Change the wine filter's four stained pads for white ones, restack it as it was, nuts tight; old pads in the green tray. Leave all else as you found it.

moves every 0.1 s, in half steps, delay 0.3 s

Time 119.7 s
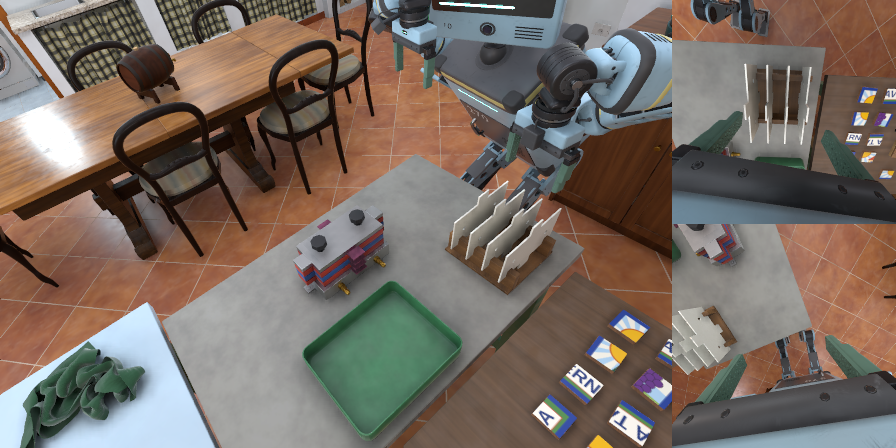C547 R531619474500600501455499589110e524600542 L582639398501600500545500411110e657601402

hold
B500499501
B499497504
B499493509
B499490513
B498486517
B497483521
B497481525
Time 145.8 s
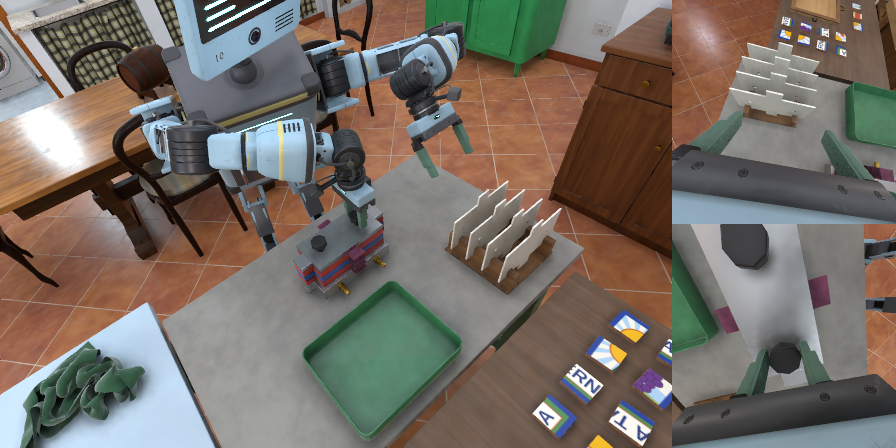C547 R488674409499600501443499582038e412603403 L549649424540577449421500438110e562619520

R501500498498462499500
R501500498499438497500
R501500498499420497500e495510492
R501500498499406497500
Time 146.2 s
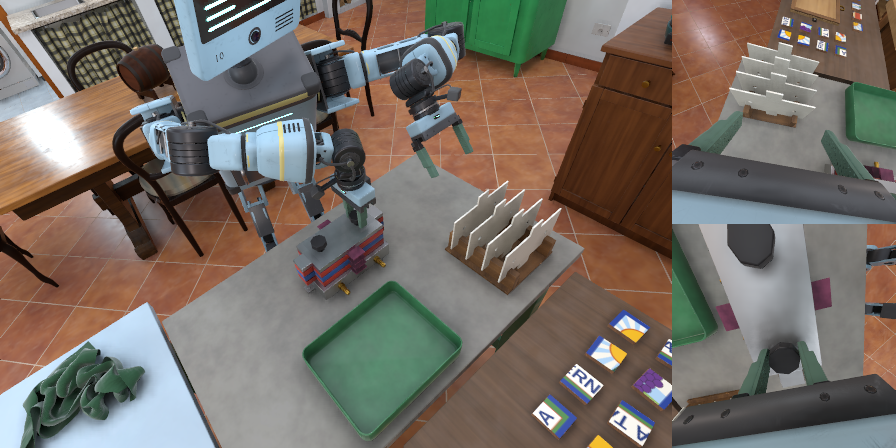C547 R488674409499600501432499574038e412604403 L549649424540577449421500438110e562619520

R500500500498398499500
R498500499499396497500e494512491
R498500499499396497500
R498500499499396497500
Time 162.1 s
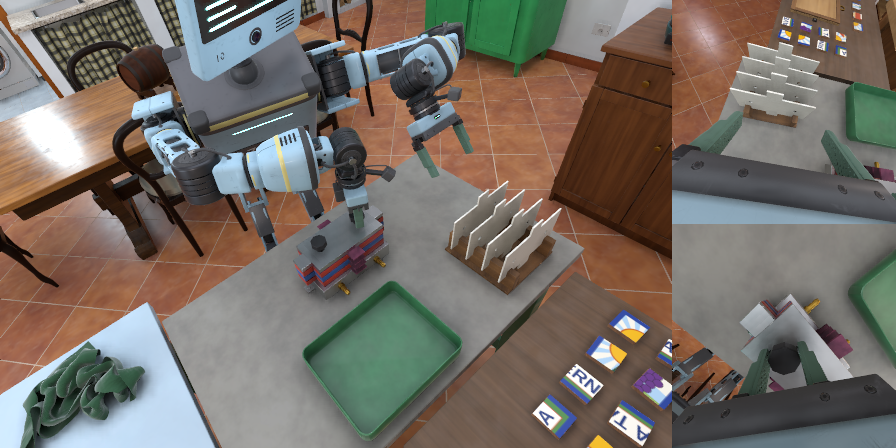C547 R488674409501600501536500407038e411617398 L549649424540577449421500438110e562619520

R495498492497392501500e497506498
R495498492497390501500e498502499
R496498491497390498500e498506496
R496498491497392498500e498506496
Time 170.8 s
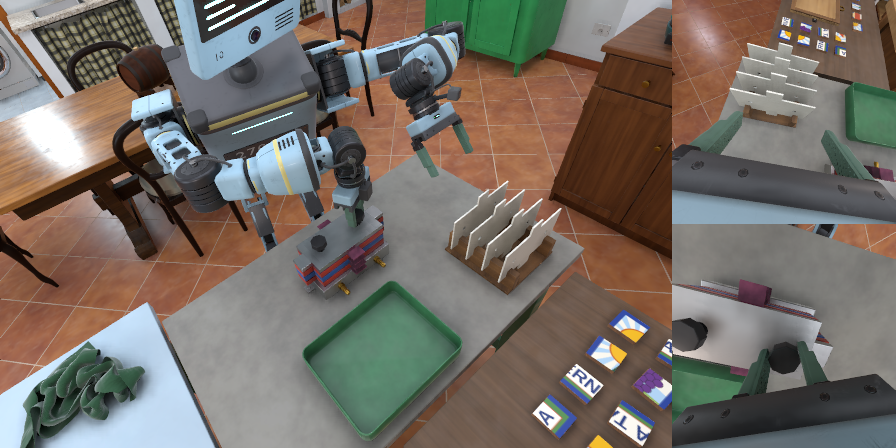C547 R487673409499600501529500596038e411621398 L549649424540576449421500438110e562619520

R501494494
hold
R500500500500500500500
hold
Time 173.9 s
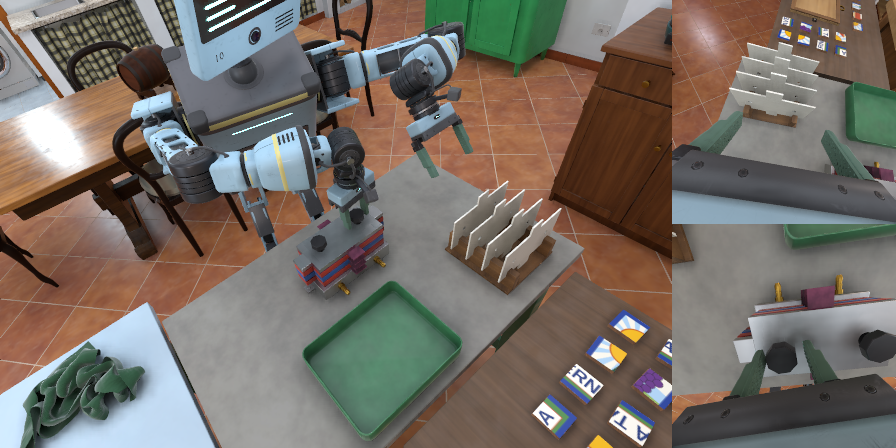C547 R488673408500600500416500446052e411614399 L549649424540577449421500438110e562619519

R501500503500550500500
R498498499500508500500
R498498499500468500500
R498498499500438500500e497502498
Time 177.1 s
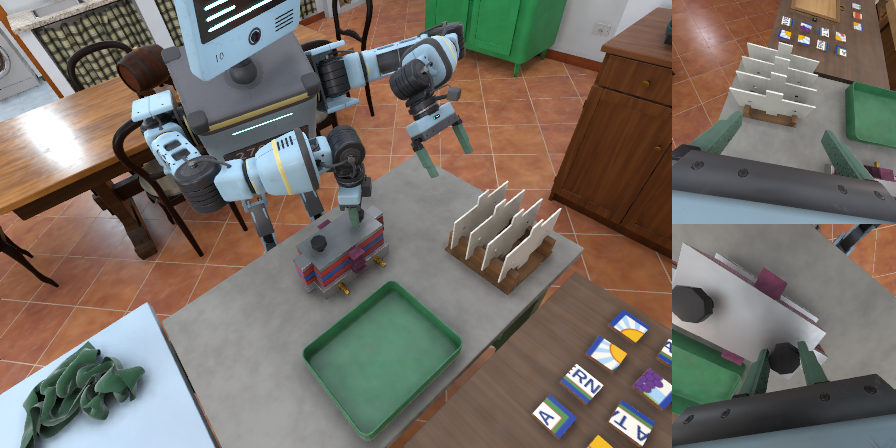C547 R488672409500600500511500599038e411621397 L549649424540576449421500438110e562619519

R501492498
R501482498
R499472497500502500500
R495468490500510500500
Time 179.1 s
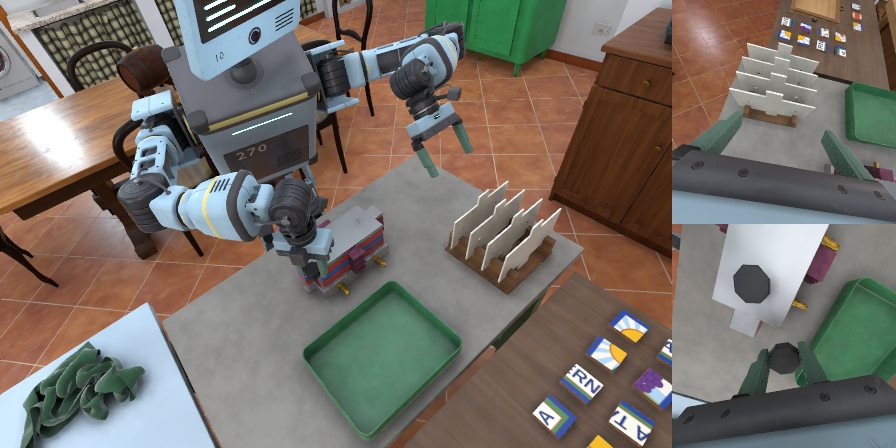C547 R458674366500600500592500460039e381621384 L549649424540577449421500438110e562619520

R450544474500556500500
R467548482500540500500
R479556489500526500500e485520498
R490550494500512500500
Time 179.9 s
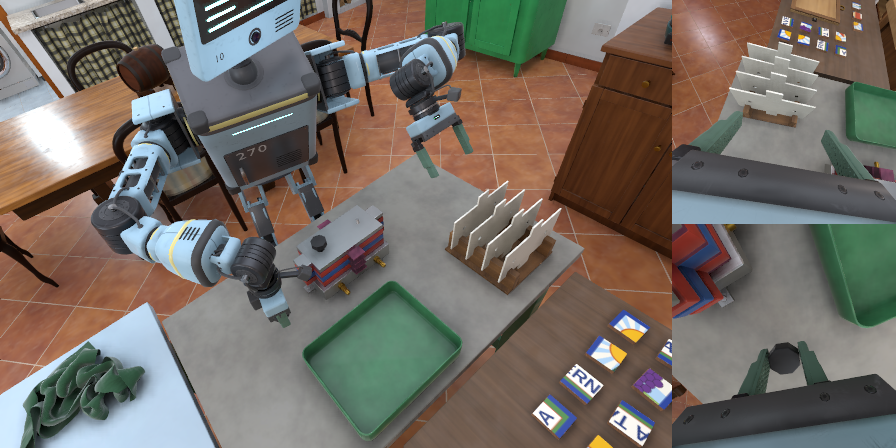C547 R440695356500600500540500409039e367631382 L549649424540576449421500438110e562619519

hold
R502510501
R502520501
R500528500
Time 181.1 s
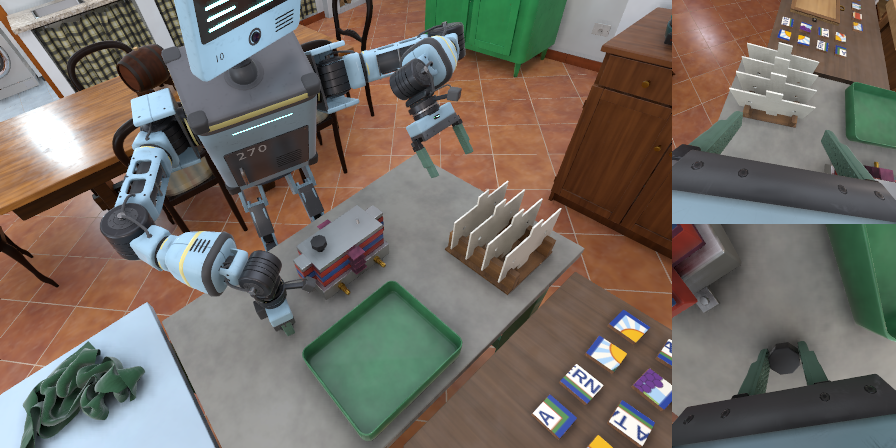C547 R440704356500600500540500408043e368635382 L549649424540577449421500438110e562619519

R498498499
R498486499
R500472500
R503450502500504500500
R507436504500512500500e503464499
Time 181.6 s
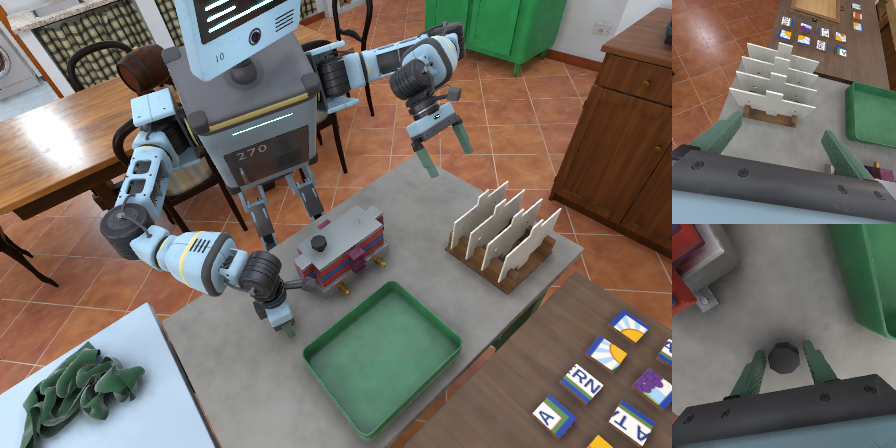C547 R440703356500600500540500408052e368635382 L549649424540577449421500438110e562619519

R513442506500524500500e509464501
R521456508500538500500
R531462514502556501500
R539460517502572501500
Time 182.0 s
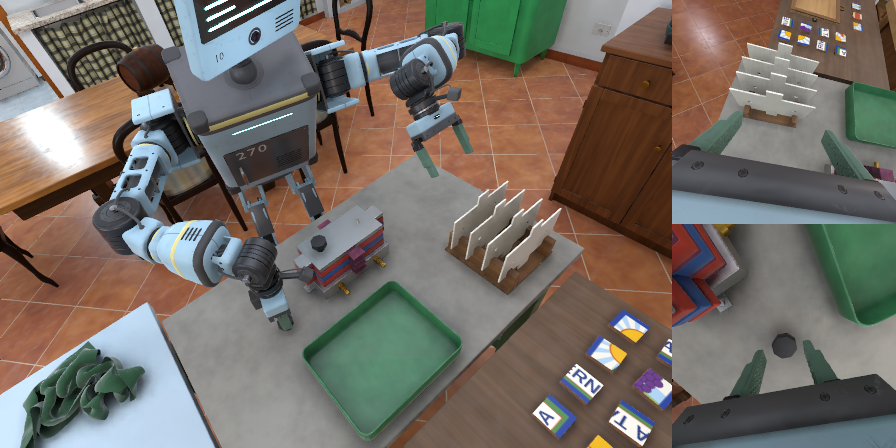C547 R441691356500600500531500405052e368628382 L549649424540576449421500438110e562619520

R544458520500580500500e539472505
R544456520500584500500
R541456521500584500500
R539460524501584498500
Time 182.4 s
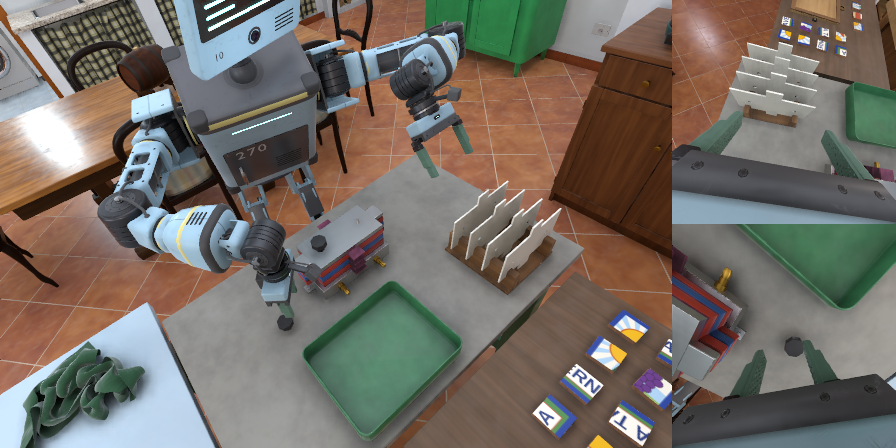C547 R449682360500600500481500402052e375624383 L549649424540577449421500438110e562619520

R534464528501586498500
R528466531500586500500e523470509
R524466534500584500500
R522470537500584500500
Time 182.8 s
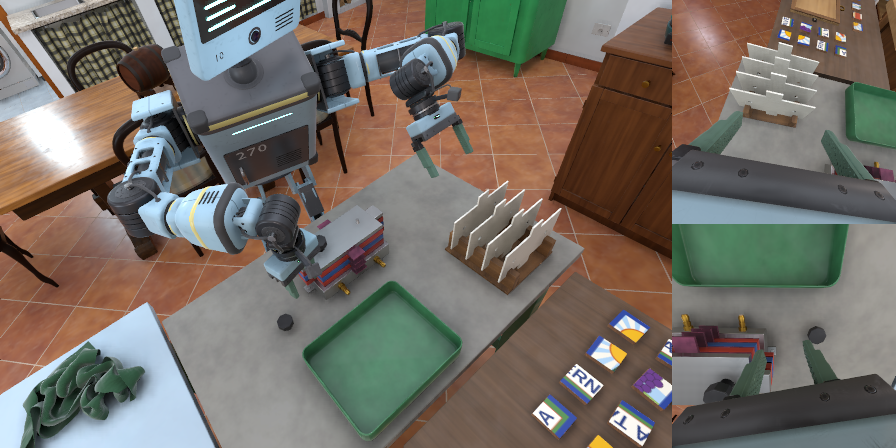C547 R458673366500600500426500433052e382619385 L549649424540577449421500438110e562619520

R514476542503584499500
R512476545503586499500e504476505 Le498500499
R508478547500586500500e503474507
R506480548500584500500e501478506
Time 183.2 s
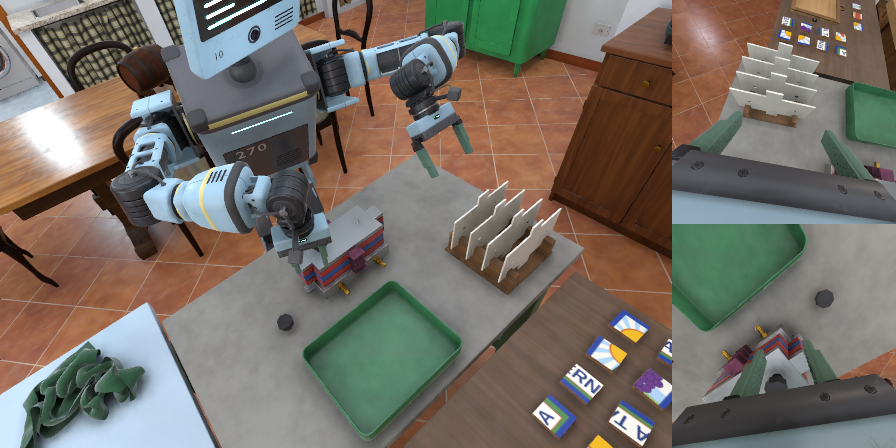C547 R462666374500600500400500490052e386614386 L549649424540577449421500438110e562619520

R504480547500582500500e499476506
R502486543502576501500e500474507
R504492535503562499500e501482506
R503504525500546500500
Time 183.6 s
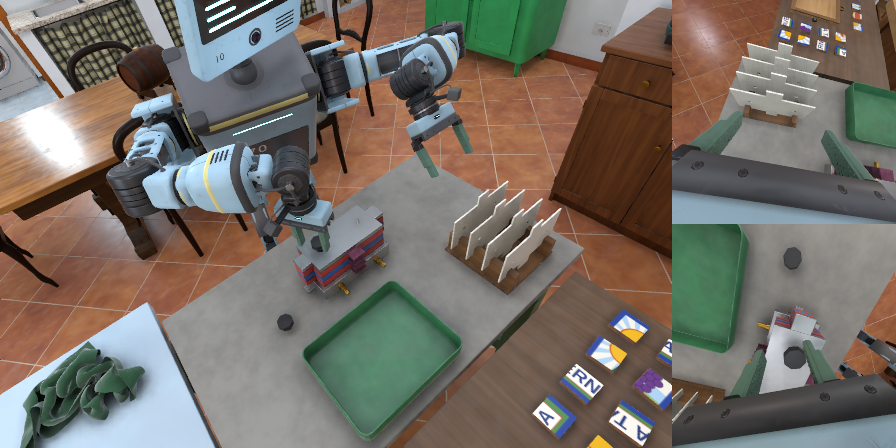C547 R463662384500600500414500551052e386609388 L549649424540576449421500438110e562619520

R502518513500524500500
R500524504500508500500
R500518500
hold
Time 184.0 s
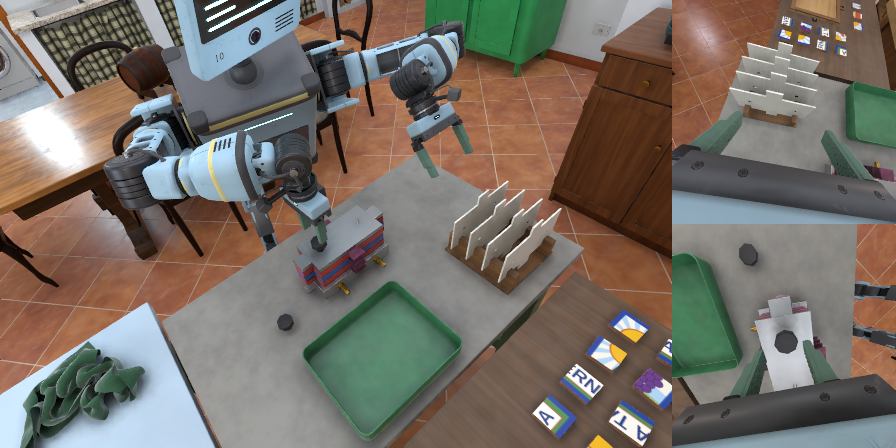C547 R464662390500600500437500578052e386606388 L549649424540577449421500438110e562619520

hold
hold
R500508500
R499520502
R499534502
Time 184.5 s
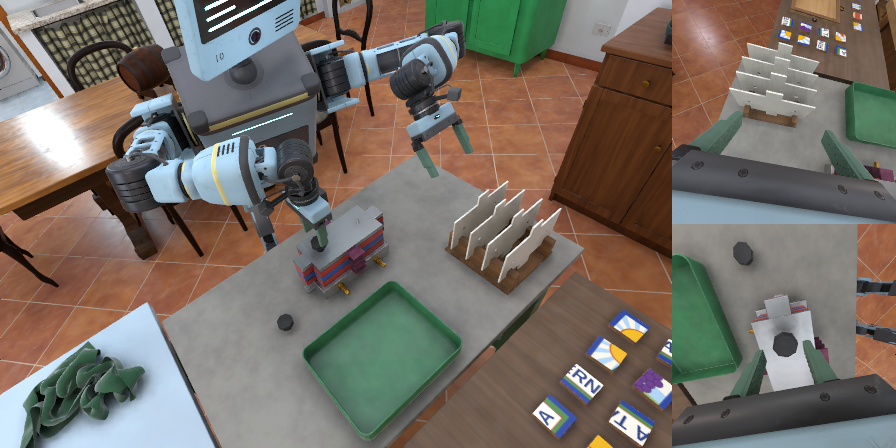C547 R464665390500600500438500578052e386608388 L549649424540576449421500438110e562619520

R502542501
R502538501
R499526502
R499514502
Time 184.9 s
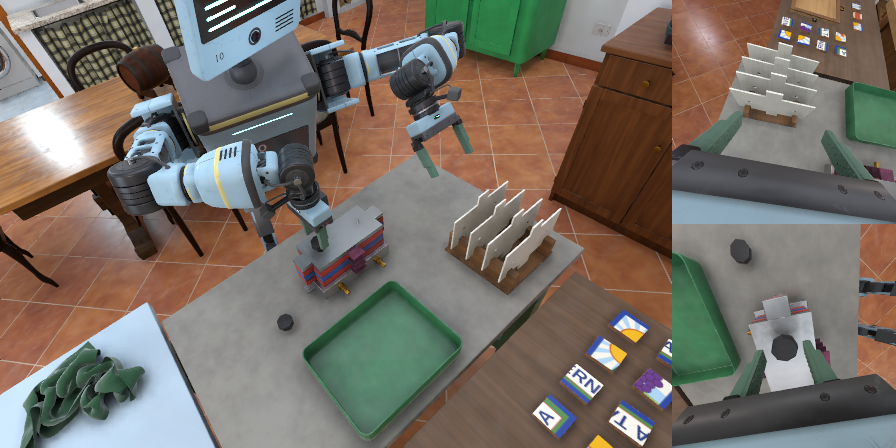C547 R464670390500600500438500578052e387611387 L549649424540577449421500438110e562619520

hold
hold
R500498500500500500477
hold
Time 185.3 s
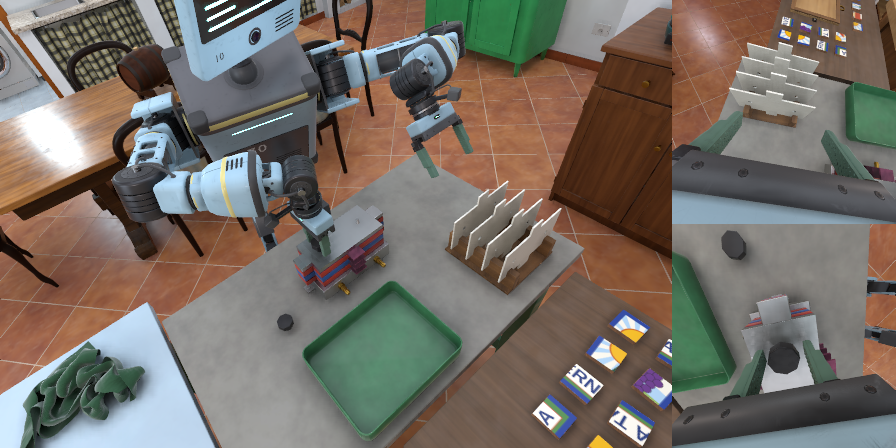C547 R464675391500600500438500578052e387613387 L549649424540577449421500438110e562619520

hold
R500500500
R500500500500498500500
R500500500500482500500
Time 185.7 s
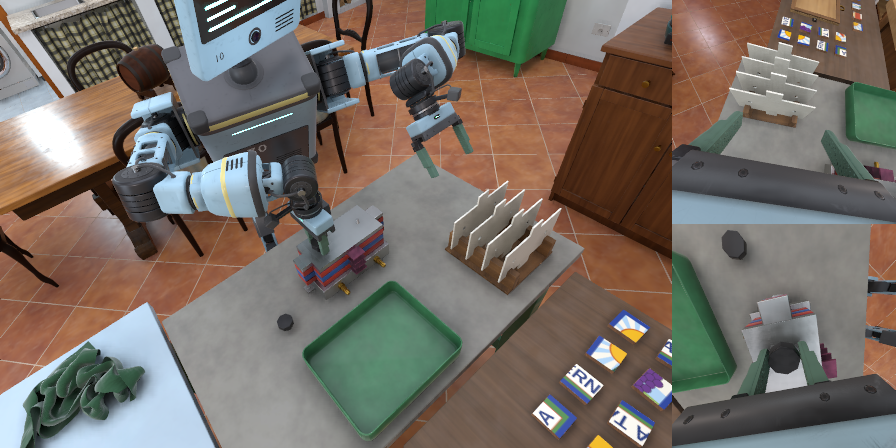C547 R464675391500600500438500578038e387613387 L549649424540577449421500438110e562619520

R500500500500460500500e498502499
R500500500500438500500
R500500500500420500500
R500500500500408500500e497508498
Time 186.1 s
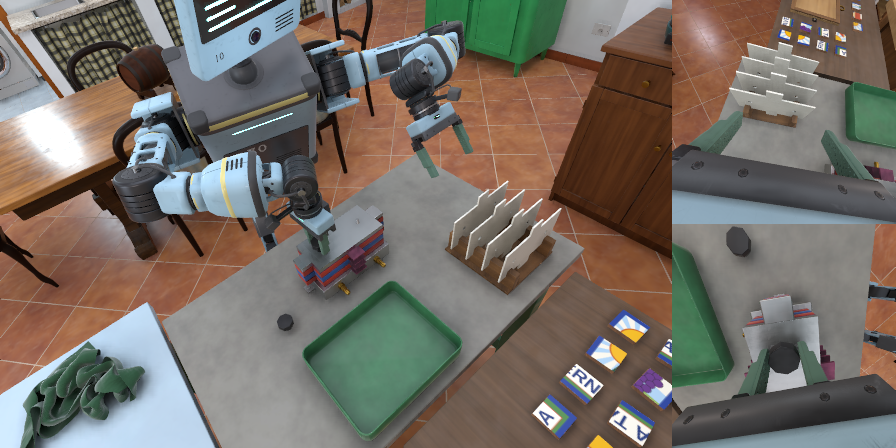C547 R464675391500600500427500568038e387613387 L549649424540577449421500438110e562619520

R499500502500398500500
R497500501500394500500e497508498
R497500501500394500500
R497500501500394500500
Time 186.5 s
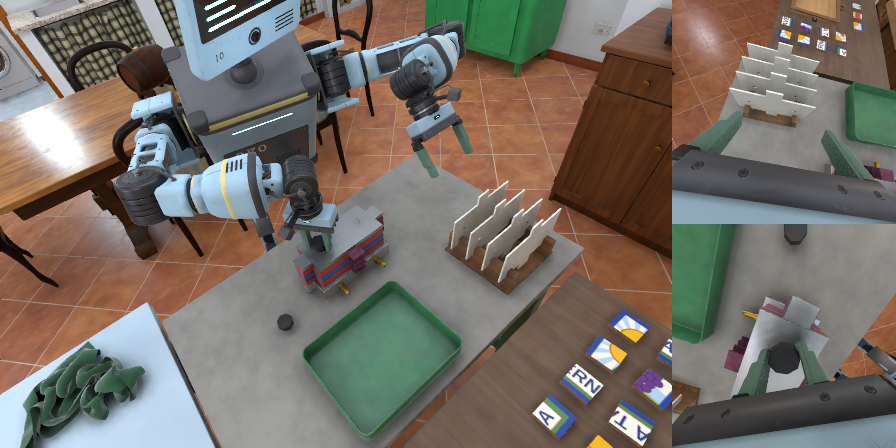C547 R464675391500600500400500507038e387615386 L549649424540577449421500438110e562619520

R497500501500396500500e498504499
R497500501500394500500
R496500500498394499500
R496500500498396499500
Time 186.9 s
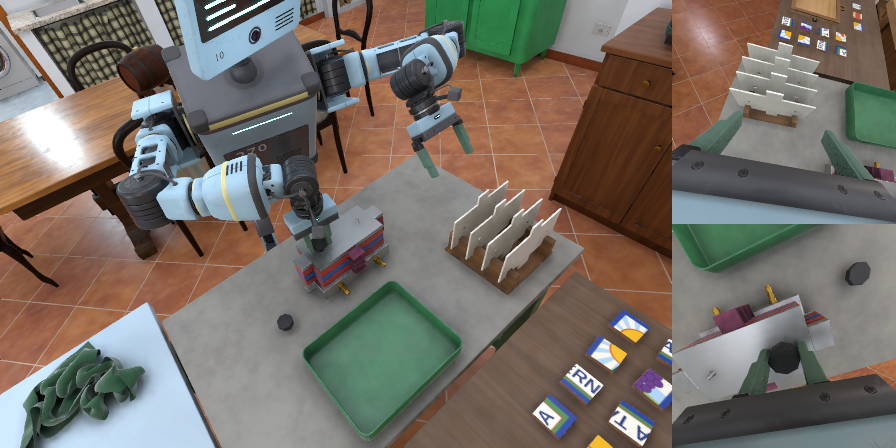C547 R464675391500600500425500434038e387617386 L549649424540577449421500438110e562618520

R496500500499396502500e498506499
R496500500499394502500
R494500499499394502500e500500500
R495500497497394501500
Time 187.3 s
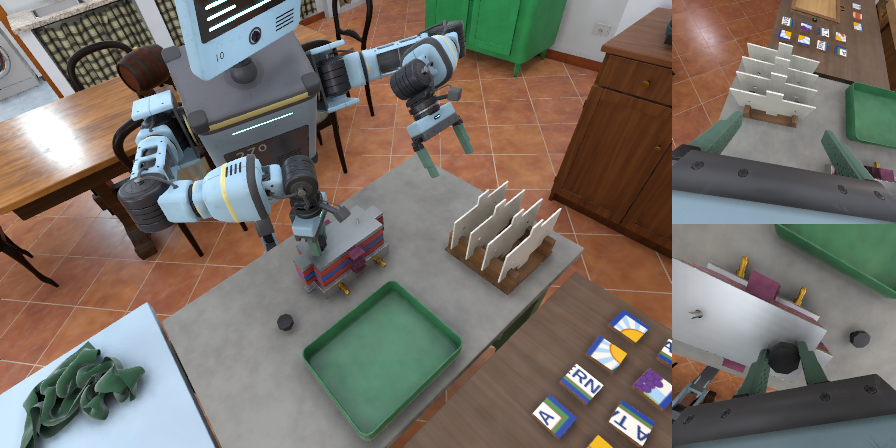C547 R465675391501600501495501400038e387619386 L549649424540577449421500438110e562619520

R495500497497396501500
R495500497497396501500
R495500497497394501500e498504499
R496500495497394498500
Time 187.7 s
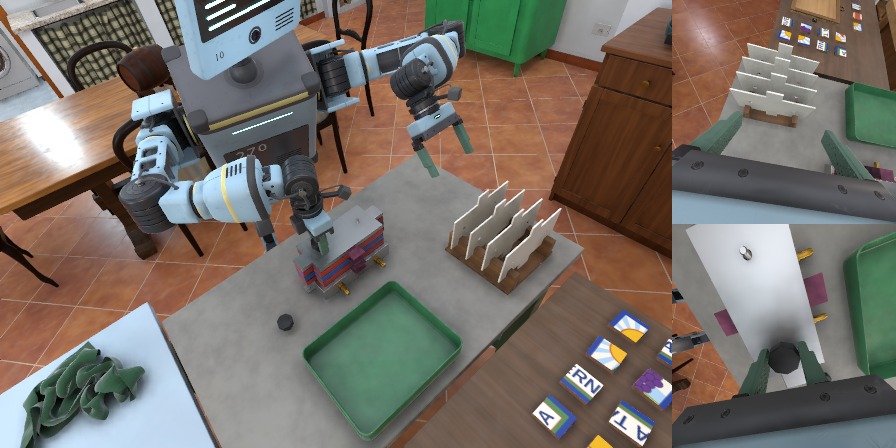C547 R464675391500600501568501427038e387621386 L549649424540577449421500438110e562618520

R496500495497396498500e494498499
R496500495497396498500
R498500496497396498500
R498500496499394497500
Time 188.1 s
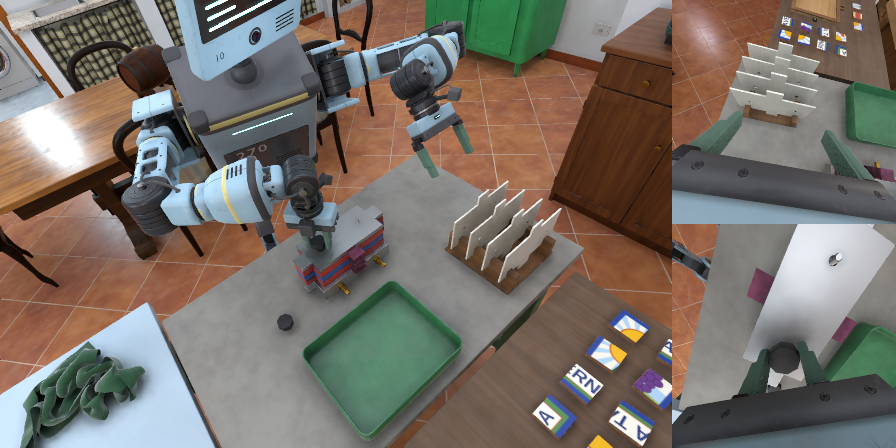C547 R464674391499600501600501498038e387622386 L549649424540576449421500438110e562619520

R498500496499394497500e492504497
R498500496499402497500
R498500496501414498500
R499500497501432498500
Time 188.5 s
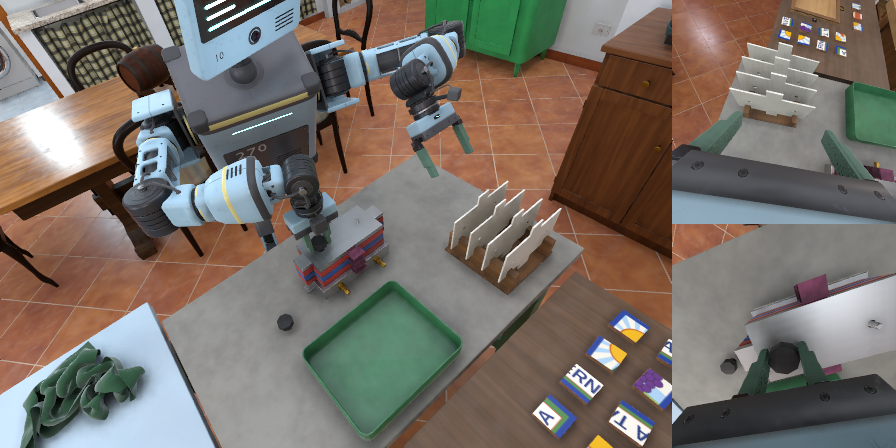C547 R464674391500600500572500570038e387623385 L549649424540577449421500438110e562619520

R499500497500450500500e500498500
R499500497500472500500
hold
hold
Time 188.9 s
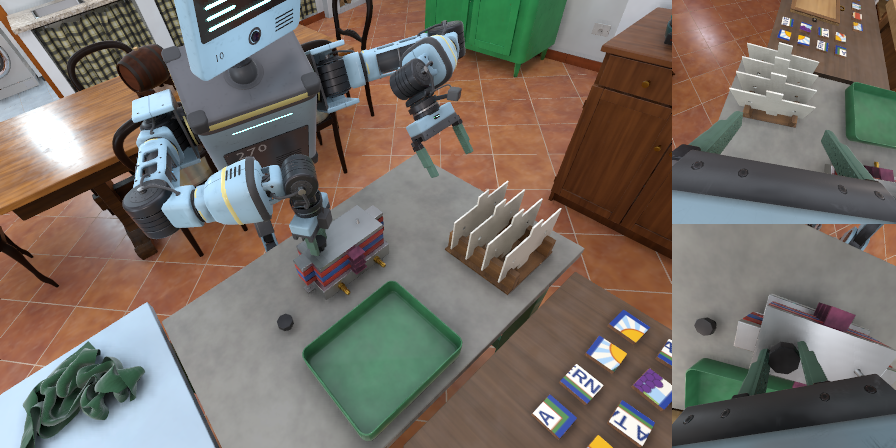C547 R464674391500600500526500597038e387623385 L549649424540576449421500438110e562619520

R499500497501520498514
R499500497501542498500
R499500497502566501500
R500500500502584501500e502492501
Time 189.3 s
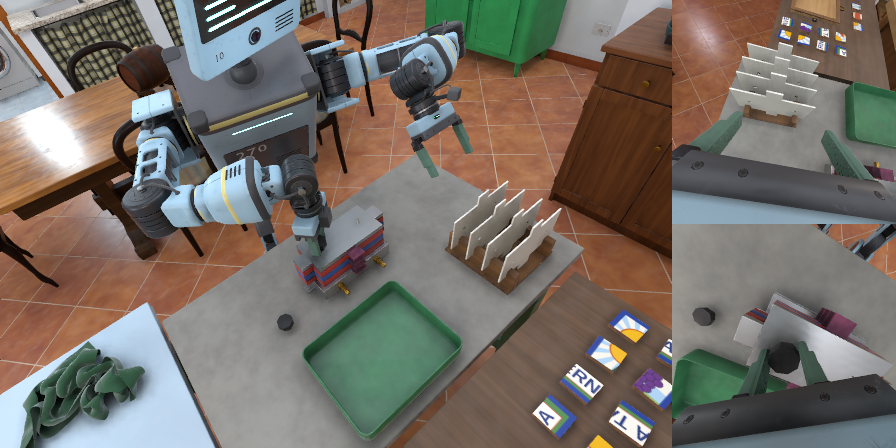C547 R464674391500600500527500596039e387623385 L549649424540576449421500438110e562619520

R502500501500596500500
R500500500500604500500
R500500500500608500500e497492501
R500500500500610500500
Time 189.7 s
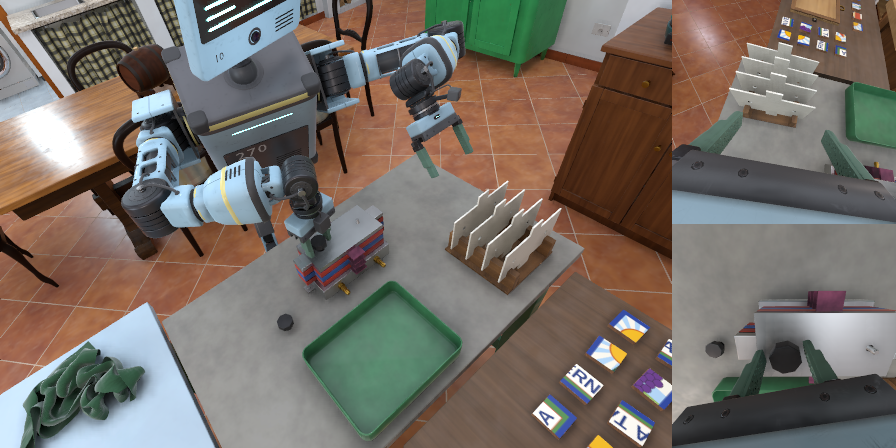C547 R464674391500600500577500564052e387622385 L549649424540576449421500438110e562619520

R500500500500608500500
R500500500501608498500e500494500
R500498500501608498500
R500500500502608501500
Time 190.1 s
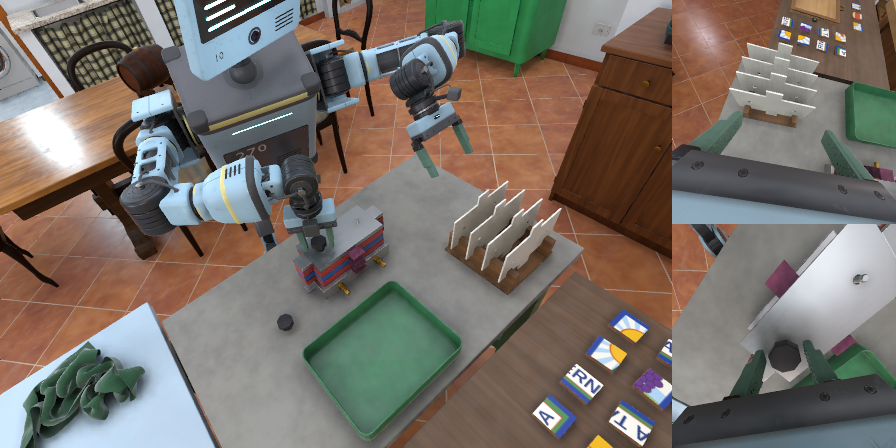C547 R464675391500600500599500488052e387622385 L549649424540577449421500438110e562618520

R500502500502610501500e502494501
R500500500500610500500
R500498500500608500500
R500500500500608500500e499488502
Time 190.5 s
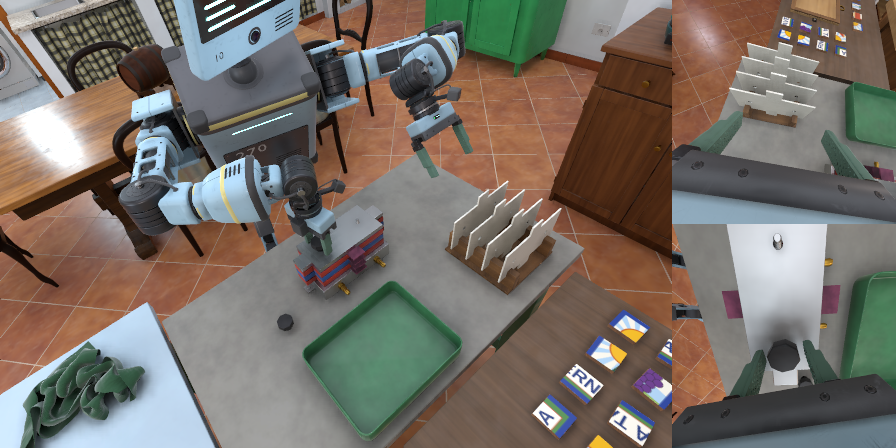C547 R464675391500600500559500419052e387620386 L549649424540577449421500438110e562619520

R500500500500610500500
R500500500502608501500
R499502502503608499500e500496500
R500500500501608498500
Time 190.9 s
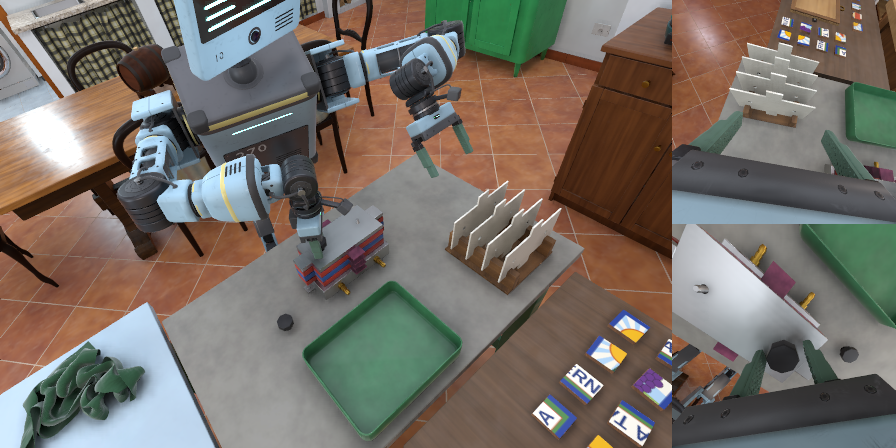C547 R464674391500600499481500402052e386618386 L549649424540576449421500438110e562618520

R500498500500610500500e499488502
R500498500500610500500
R500500500500608500500
R500502500502608501500e501486503
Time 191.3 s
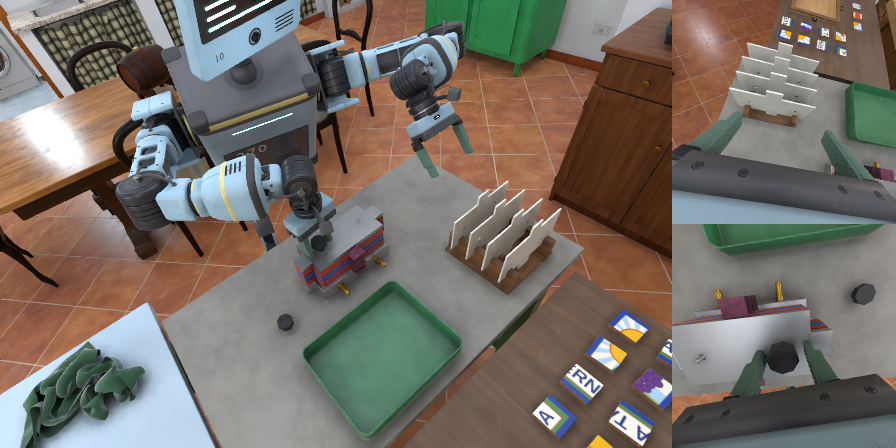C547 R464674391500600500415500447052e386617386 L549649424540576449421500438110e562619520

R500500500503608499500
R500500500500608500500
R500500500500600500500
R500500500500590500476e502490501
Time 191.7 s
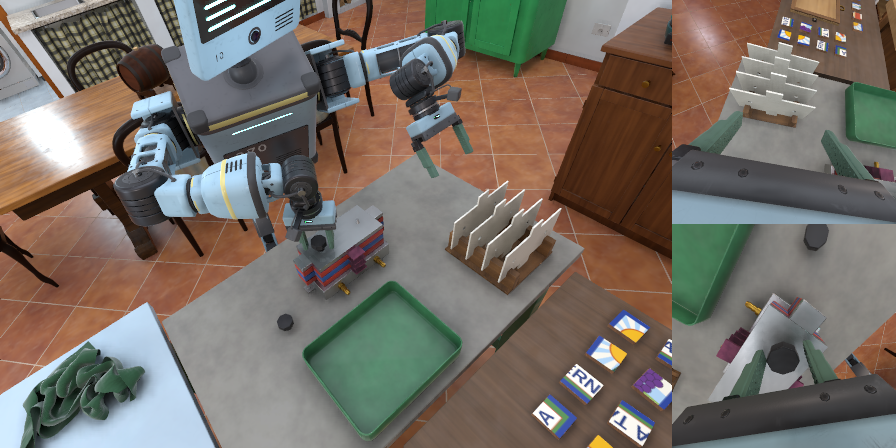C547 R464674391500600501403500526052e387614386 L549649424540576449421500438110e562618520

R500500500500572500500
R500500500500548500500
R500500500500508500500
R500500500500470500500
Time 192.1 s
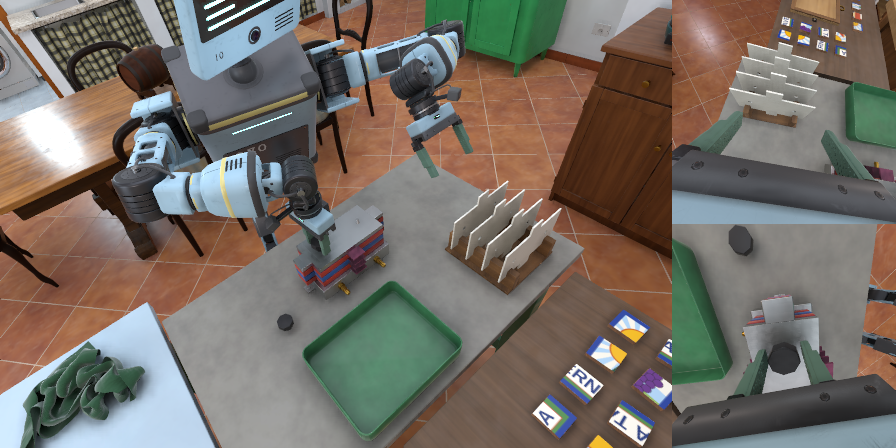C547 R464674391500600500441500581039e387613387 L549649424540576449421500438110e562618520

R500500500500438500500e501504498
R500500500500416500500
R500500500500402500500e497508498
R499500502500394500500
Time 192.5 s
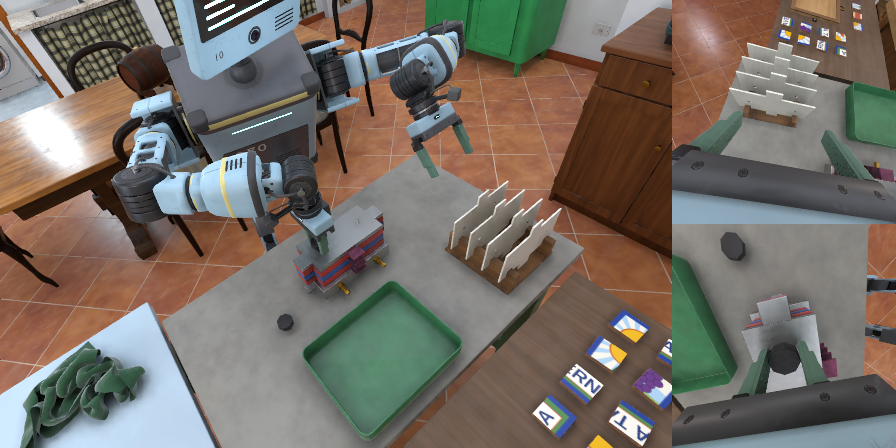C547 R464674390500600500428500570038e387613387 L549649424540577449421500438110e562618520

R499500502498390499500
R499500502498390499500e501508498
R499500502500390500500
R496500502500392500500
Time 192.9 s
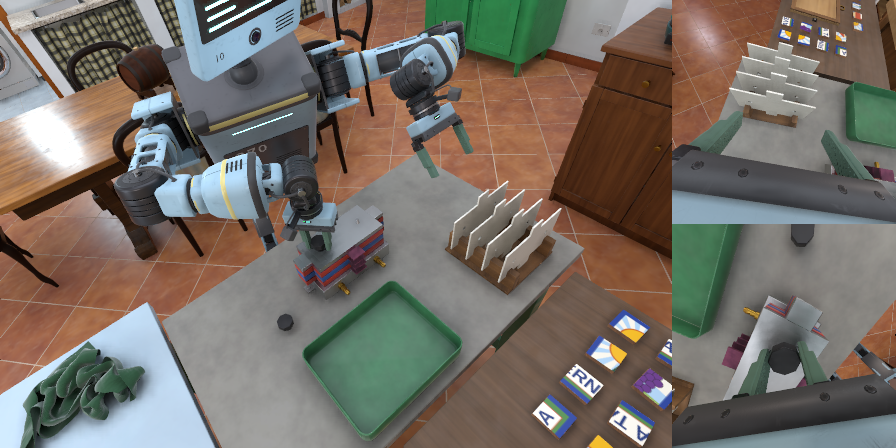C547 R464674390500600500400500500038e387616386 L549649424540577449421500438110e562619520

R496500502500390500500e497508498
R494500501500390500500
R494500501500390500500
R494500501500390500500e498502499
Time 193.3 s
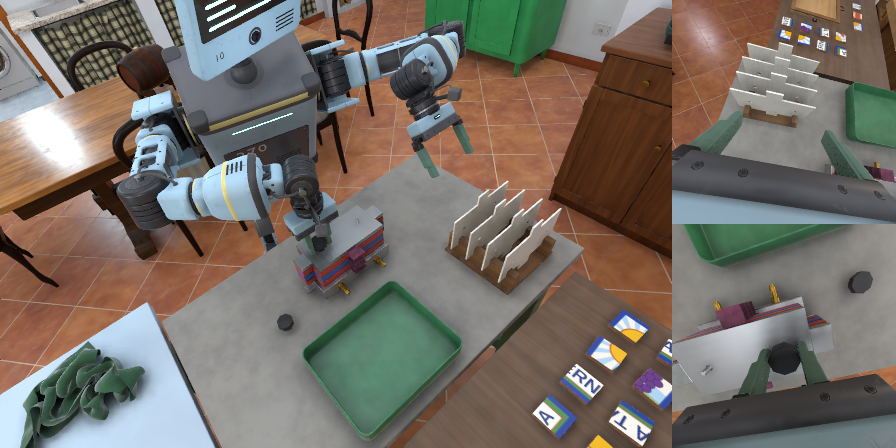C547 R465674391500600500432500426038e387618386 L549649424540577449421500438110e562619520

R494500499499390502500
R494500499499392502500
R494500499499390502500
R493500496497392501500e498502499
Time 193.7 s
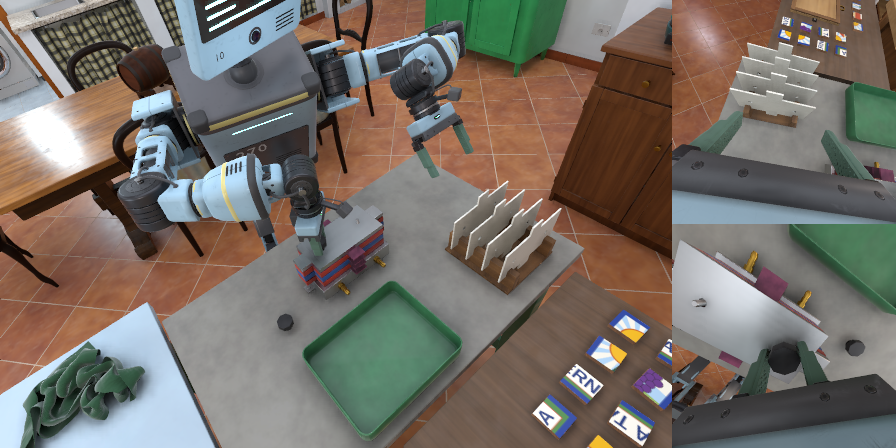C547 R465674391501600500509500400038e387619386 L549649424540577449421500438110e562618520

R493500496497392501500e498500499
R493500496497390501500e498504499
R494500494497390501500e498506499
R496500495497392498500e498500499
